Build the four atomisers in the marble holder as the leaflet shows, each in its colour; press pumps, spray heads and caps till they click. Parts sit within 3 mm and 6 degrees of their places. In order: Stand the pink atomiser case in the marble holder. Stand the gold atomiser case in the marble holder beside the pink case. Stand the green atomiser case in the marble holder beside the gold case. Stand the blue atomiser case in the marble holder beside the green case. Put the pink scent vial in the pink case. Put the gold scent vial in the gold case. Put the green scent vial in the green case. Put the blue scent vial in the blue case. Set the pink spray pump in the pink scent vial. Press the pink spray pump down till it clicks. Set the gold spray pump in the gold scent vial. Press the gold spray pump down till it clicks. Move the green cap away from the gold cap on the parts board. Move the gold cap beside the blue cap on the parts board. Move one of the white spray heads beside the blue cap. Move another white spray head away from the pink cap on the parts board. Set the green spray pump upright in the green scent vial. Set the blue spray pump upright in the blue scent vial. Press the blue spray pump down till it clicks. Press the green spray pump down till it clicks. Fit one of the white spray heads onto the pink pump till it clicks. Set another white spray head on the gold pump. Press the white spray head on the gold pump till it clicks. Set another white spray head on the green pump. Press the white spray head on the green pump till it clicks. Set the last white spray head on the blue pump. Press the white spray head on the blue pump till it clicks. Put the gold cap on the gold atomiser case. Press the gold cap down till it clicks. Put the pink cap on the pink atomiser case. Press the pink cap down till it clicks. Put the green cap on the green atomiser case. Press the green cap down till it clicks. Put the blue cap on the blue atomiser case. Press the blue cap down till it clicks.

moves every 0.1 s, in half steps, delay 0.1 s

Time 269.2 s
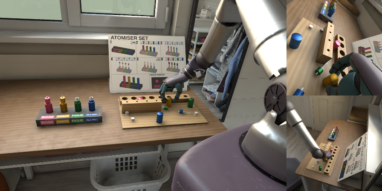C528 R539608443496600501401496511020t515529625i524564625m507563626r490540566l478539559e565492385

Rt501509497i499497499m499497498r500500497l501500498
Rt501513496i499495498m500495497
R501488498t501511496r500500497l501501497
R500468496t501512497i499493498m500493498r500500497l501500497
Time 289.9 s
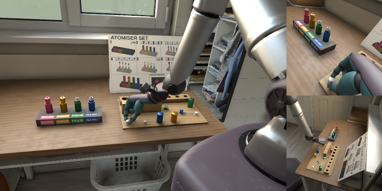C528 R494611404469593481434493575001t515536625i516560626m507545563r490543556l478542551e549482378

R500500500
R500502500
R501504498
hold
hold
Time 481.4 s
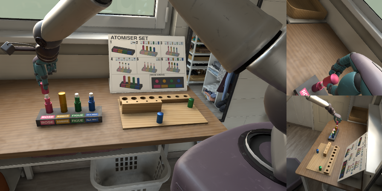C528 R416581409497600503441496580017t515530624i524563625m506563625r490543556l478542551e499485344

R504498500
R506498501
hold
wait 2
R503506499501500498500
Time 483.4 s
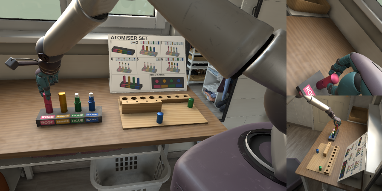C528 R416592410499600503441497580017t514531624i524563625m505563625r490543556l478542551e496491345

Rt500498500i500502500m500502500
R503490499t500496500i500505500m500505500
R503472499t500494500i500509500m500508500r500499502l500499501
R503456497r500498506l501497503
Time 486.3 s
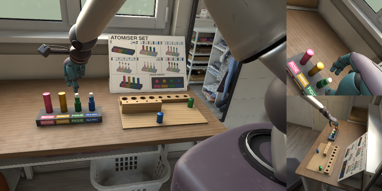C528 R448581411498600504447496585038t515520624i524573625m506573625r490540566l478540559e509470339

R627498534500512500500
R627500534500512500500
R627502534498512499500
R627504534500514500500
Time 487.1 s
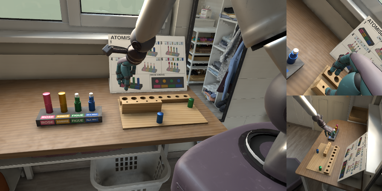C528 R493582424499600504462496592037t515520624i524573625m506573625r490540566l478540559e526462347

R627510534500514500500
R627510534500514500500
R625510533500514500500e557500536
R625512533500512500500e559504539
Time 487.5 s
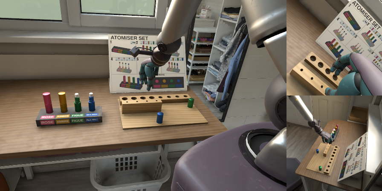C528 R516584430499600504470496595037t515520624i524573625m506573625r490540566l478540559e537462353

R623514534500512500500
R625516535500512500500
R625518535500512500500
R625520533500512500500
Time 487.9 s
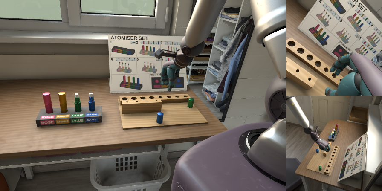C528 R538587437499600504477496597037t515520624i524573625m506573625r490540566l478540559e550463361

R624522532500510500500
R617528531500510500500
R607534529502508501500
R576536520502506501500
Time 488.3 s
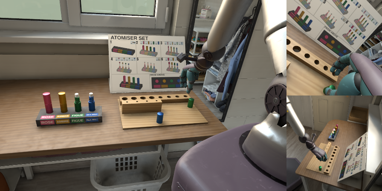C528 R559593443499600504483496598037t515520624i524573625m506573625r490540566l478540559e565467367

R545534511500504500500
R518524504
hold
hold
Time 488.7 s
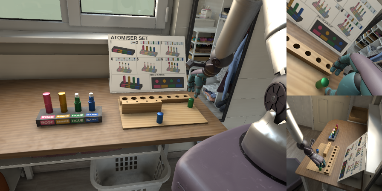C528 R565598444499600504485496599037t515520624i524573625m506573625r490540566l478540559e567471371

hold
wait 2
R499498497
R497498497
hold
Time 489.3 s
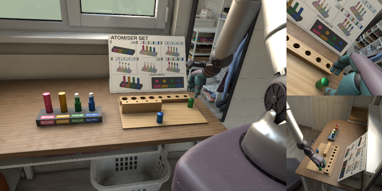C528 R565597444499600504485496599037t515520624i524573625m506573625r490540566l478540559e567471371

hold
hold
R499512497502500501500
R496528498e465522520
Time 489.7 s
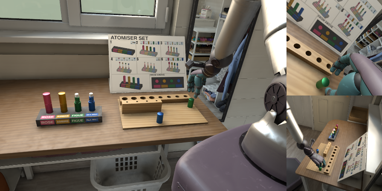C528 R565598444499600504485496599037t515520624i524573625m506573625r490540566l478540559e566471371

R496542498e461534529
R498546499e468538530
R501540498e479532524
R503530499e486524518
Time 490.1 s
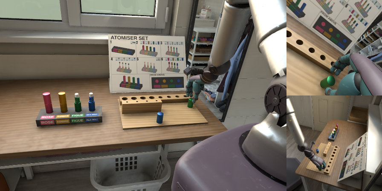C528 R564606444499600504485496599037t515520624i524573625m506573625r490540566l478540559e560477376

R501514498e492514509
R501506498e496506505
Re499502502
hold
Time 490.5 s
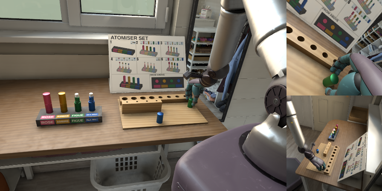C528 R564608444499600505485495599037t515520624i524573625m506573625r490540566l478540559e559479377

hold
Rt500511500i500489500m500488500
hold
Rt500511500i500490500
Rt500503500i500495500m500496500
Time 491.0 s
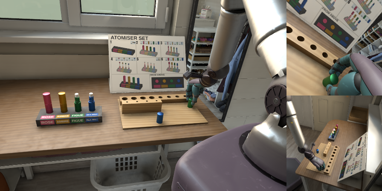C528 R564608444499600505485495599019t515529624i524563626m506563626r490540566l478540559e559479377

Rt500503499i499498499m500498499
Rt501508497i499496498m500496497r500500498l501500498
Rt502514496i499495498m500494497r500500497
Rl501500497
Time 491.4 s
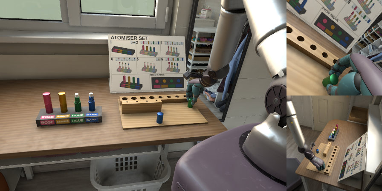C528 R564608444499600505485495599018t515529624i524562625m506562625r491540564l479540558e559479377

R499488497i499494498m499493498r500500497
R494468498i499493498r500500497l500500498
R473450492500498500500l500500498
R442442483500496500500t501513496r500500497l500500498
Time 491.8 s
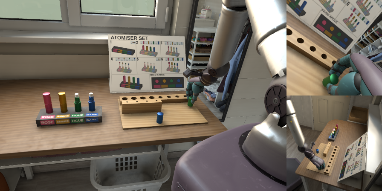C528 R563604444499600505485495599017t515530624i524562625m506562625r491540561l479540555e560476375

R410444476500492500500
R392450473500490500500r499501497l500501498
R385456469500490500500
R383460469500490500500
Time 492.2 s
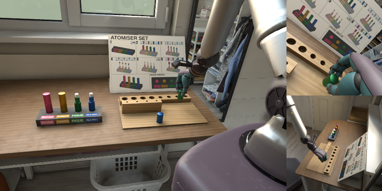C528 R545594440499600505479495598017t515530624i524562625m506562625r490540558l478541553e551468367

R381464468500488500500r500501499l500501498
R380466470500488500500
R380468470500488500500
R380470470500488500500t500512496r500501499
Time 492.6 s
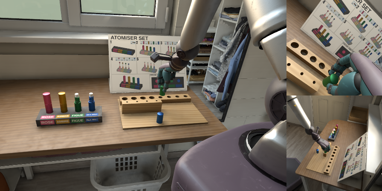C528 R523588434499600505472495596017t515530624i524562625m506562625r490541557l478541551e540464358

R380472470500486500500
R380472470500486500500
R380472470499486502500
R378474469499488502500
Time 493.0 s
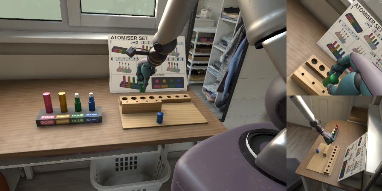C528 R501583429498600504464495593017t514530624i524562625m506562625r490542556l478542551e531463351

R378476469500488500500
R378478469500488500500
R380480470500488500500
R380480470499488502500
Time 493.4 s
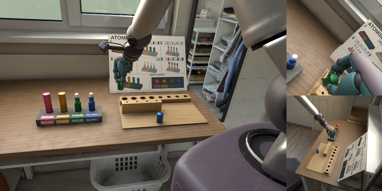C528 R479579423498600504457496590017t514530624i524562625m506562625r490542556l478542551e523464346

R378484469502488501500
R378486469502488501500
R380492470500490500500e456528492
R387498473499492502500e459532500
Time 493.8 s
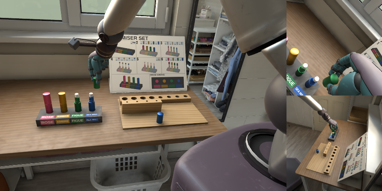C528 R456577418498600504451496587017t514530624i524562625m506562625r490542556l478542551e515468342

R407510477499492502500
R440522483
R470524489
R491514496
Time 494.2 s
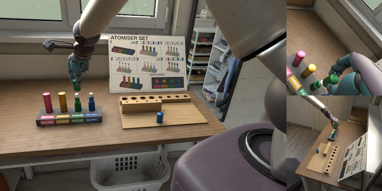C528 R443581415498600503448496585017t514530624i524562625m506562625r490542556l478542551e509473342

hold
hold
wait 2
R506498501
Rt502513497r500501499
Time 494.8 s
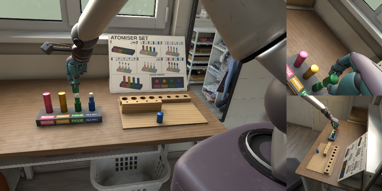C528 R442581415497600504448496585017t514530624i524562625m506562625r490542556l478542551e508473342

R506498501
hold
hold
R502506501501500498500
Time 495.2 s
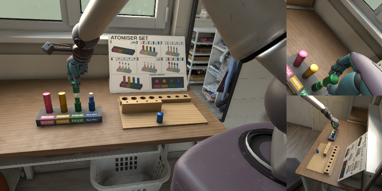C528 R443581415497600504448496585017t515530624i524562625m506562625r490543556l478542551e508473342

R501514503
R501526503
R502532501
R503534499
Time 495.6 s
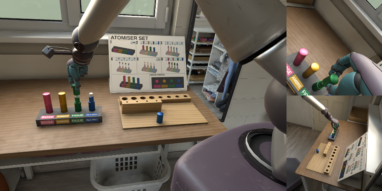C528 R443585415498600504448496585017t515530624i524562625m506562625r490543556l478542551e506476343

R501534498
R503528499
R503522499
R503512499
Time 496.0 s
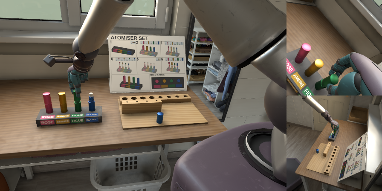C528 R443591415498600504448496585017t515530624i524562625m506562625r490543556l478542551e503479343

hold
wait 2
Rt501506498i499497499m500497499
Rt499500500i500499500m500499500
R503496499t500498500i500502500m500502500
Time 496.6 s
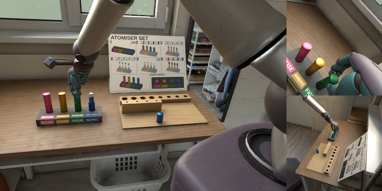C528 R443592415498600504448496585018t515529624i524562625m506562625r490543556l478542551e502480343

Rt500496500i500504500m500504500
Rt500493500i500509500m500509500r500499502l500499501
Rm500508500r500498506l501497503
Rt500497500i500505500r500499504l501498505
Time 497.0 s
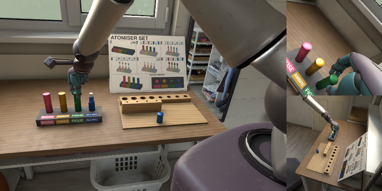C528 R443592415498600504448496585030t514524624i524568625m506568625r490542557l478541551e502480343

Rr500499503
Rt501501500r500499505l500500502
Rm501500500l500501503
R503484499r500500504
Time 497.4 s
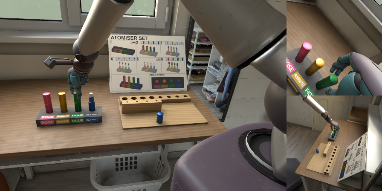C528 R443592415498600504448496585034t515522624i524571625m506572625r490540563l479539556e502480343

R503464499l500500503
R507458494r500500501
R512470481
R519488471
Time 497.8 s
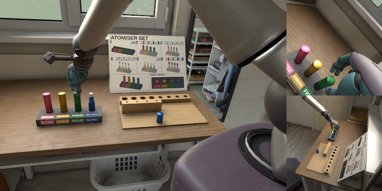C528 R443587415498600504448496585034t515523624i524571625m507572625r490540566l478539559e505476341

R521496468
R517500475
R513506486
R507514494
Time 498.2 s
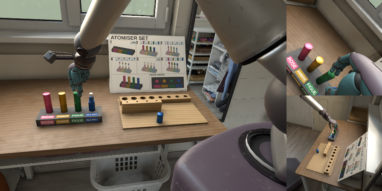C528 R446586410498600504448496585034t515523624i524571625m507572625r490540566l478539559e505474337

R504520495
R504524495
R507530494
R508530497
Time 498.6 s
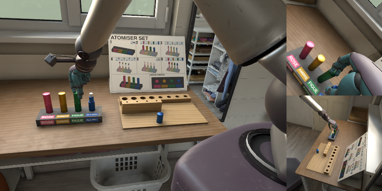C528 R446588409497600505448494585032t515523624i524570625m507570624r490540566l478539559e503475336

R509530495i500502501
Ri500503502m500503502
hold
Ri500504502m500504502
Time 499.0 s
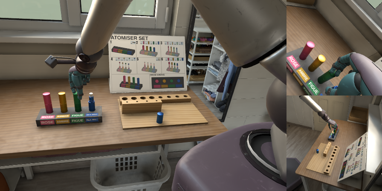C528 R446588409496600506448493585032t515522624i524569625m506569624r490540566l478539559e502476335

Rm500504503
hold
Ri500504501
Rt500498500i500506501m500506502
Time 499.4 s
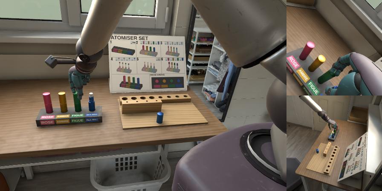C528 R446588409495600506448492585033t515523624i523570625m506570625r490540566l478539559e502476335

R510516498
R510496498i501506501m500506502
R529476498495498496500i501505501m500505502
R561458500497496497500m500503502
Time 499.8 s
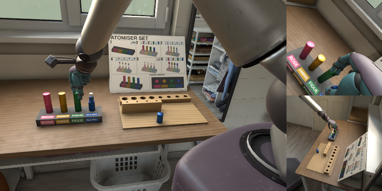C528 R447587409497600505448494585039t515521624i524575626m506575626r490540566l478539559e504474336

R597454503498494499500i500499500m500499500
R620468500498492499500i500496499m500496499
R629488499498490499500
R631502500498490499500m500498499
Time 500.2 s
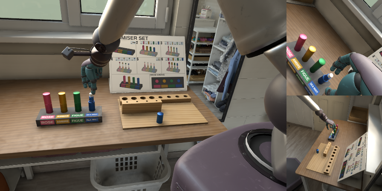C528 R464581409498600504444495583039t515521624i524574626m506574626r490540566l478539559e519463339

R630508502500490500500
R633512501499490502500
R631516500499488502500e581484540
R633520501500488500500e578490541
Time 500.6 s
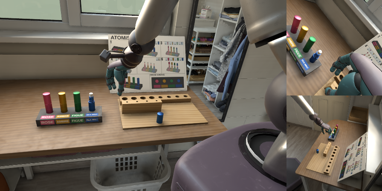C528 R487583410497600504439495579038t515521624i524573625m506573626r490540566l478539559e533459346

R628526501498490499500e572498540
R628528501498490499500e567504542
R622536501497490501500e557512544
R616544500500492500500e544522550
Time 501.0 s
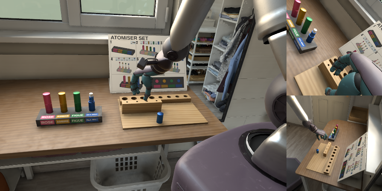C528 R510587410497600503434496575038t515521624i524573625m506573626r490540566l478539559e545459353

R590550500500494500500e526528551
R556548501500496500500
R526536500
R511520500
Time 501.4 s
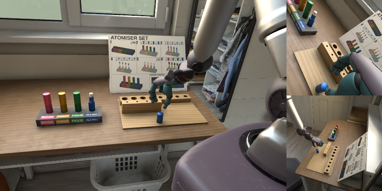C528 R525596410497600503431496572038t515521624i524573625m506573626r490540566l478539559e549464361

hold
hold
hold
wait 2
R499498497
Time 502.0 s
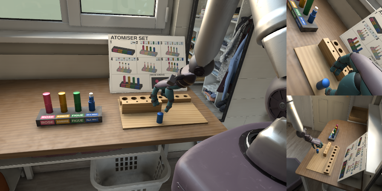C528 R525598411497600503431496572038t515521624i524573625m506573626r490540566l478539559e548464362

hold
R499500497
hold
hold
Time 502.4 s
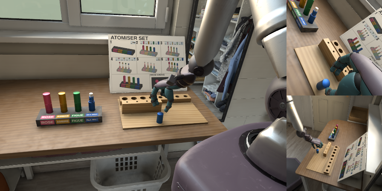C528 R525598410497600503431496572038t515521624i524573625m506573626r490540566l478539559e548464362

hold
R503512499
R505526498
R505540498
R505544498
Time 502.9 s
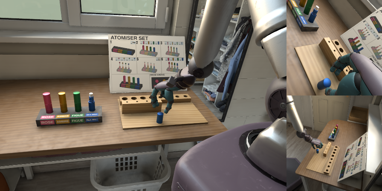C528 R525601410497600503431496572038t515521624i524573625m506573626r490540566l478539559e546467365

R503540499
R501528498
R501516498
hold
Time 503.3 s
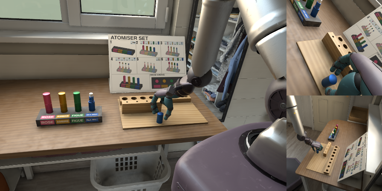C528 R526607410497600503431496572038t515521624i524573625m506573626r490540566l478539559e544472369

hold
hold
Rt500505500i500494500m500494500
Rt500511500i500488500m500488500
Rt500511500i500488500m500488500
